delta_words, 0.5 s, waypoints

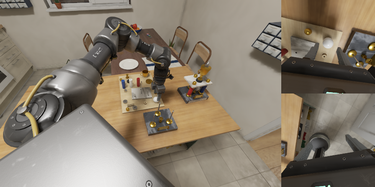R 578 372 53, 0 100 0, 76 0 -65, 110. L 112 557 488, 0 100 0, 20 0 -98, 59. Base. Head 41 48. Camera 637, 0 74 67, 100 0 0

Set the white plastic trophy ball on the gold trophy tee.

R right 0 L down 44 away 1 B500500500
